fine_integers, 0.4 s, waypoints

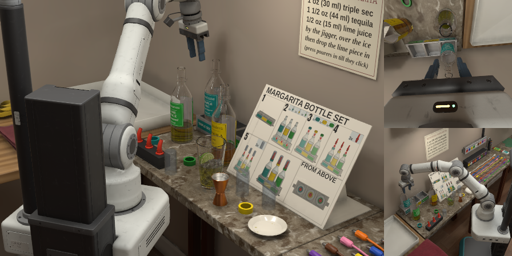R 720 -11 301, 13 -10 -99, 60 80 0, 44. Base. Camera -1195 -641 865, 88 30 -38, 32 -95 0
72046,-1054,30063,9518,28300,-773,4417,0,0,0

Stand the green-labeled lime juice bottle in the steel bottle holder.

67062,2869,30646,9476,28242,-734,4416,-27,0,-1
